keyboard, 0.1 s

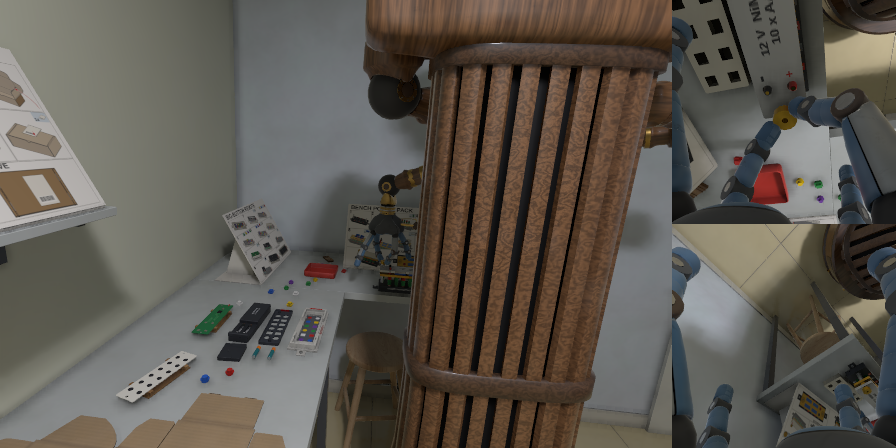R 751 266 1224, 0 100 0, -100 0 9, 195, tips 0 -110 179, 109 0 179, 0 109 179, -109 0 179. L 202 435 1315, 0 100 0, 46 0 -89, 20, tips 0 20 178, 116 0 177, 0 -19 178, -118 0 177. Base. Camera 553, 1 23 97, 100 -4 0

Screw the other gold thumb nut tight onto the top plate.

L> x15
